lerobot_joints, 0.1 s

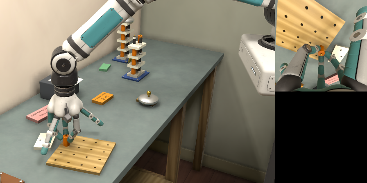R joints -13 67 68 0 45 48, 702 149 43, 0 0 -100, 81 -58 0, 18, tips 0 -17 148, 112 -36 130, 10 14 148, -10 14 147, -113 -37 129. Torso joints 778. Camera 437 1116 673, 5 -90 -43, -100 -8 5
{"j1.pos": -12.9, "j2.pos": 66.6, "j3.pos": 67.7, "j4.pos": 0.3, "j5.pos": 45.4, "j6.pos": 48.2, "grip.pos": 11, "thumb_x.pos": 0.0, "thumb_y.pos": -16.5, "thumb_z.pos": 147.6, "index_x.pos": 112.4, "index_y.pos": -36.5, "index_z.pos": 129.5, "middle_x.pos": 10.0, "middle_y.pos": 14.0, "middle_z.pos": 147.8, "ring_x.pos": -9.5, "ring_y.pos": 13.6, "ring_z.pos": 147.4, "little_x.pos": -112.8, "little_y.pos": -36.5, "little_z.pos": 129.2, "t1.pos": 778.4}

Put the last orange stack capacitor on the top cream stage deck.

{"j1.pos": -12.9, "j2.pos": 66.6, "j3.pos": 67.7, "j4.pos": 0.3, "j5.pos": 45.4, "j6.pos": 48.2, "grip.pos": 0, "thumb_x.pos": 0.0, "thumb_y.pos": 2.5, "thumb_z.pos": 134.6, "index_x.pos": 106.4, "index_y.pos": -34.5, "index_z.pos": 134.5, "middle_x.pos": -1.0, "middle_y.pos": -1.0, "middle_z.pos": 135.8, "ring_x.pos": 0.5, "ring_y.pos": -0.4, "ring_z.pos": 136.4, "little_x.pos": -107.8, "little_y.pos": -35.5, "little_z.pos": 133.2, "t1.pos": 778.4}
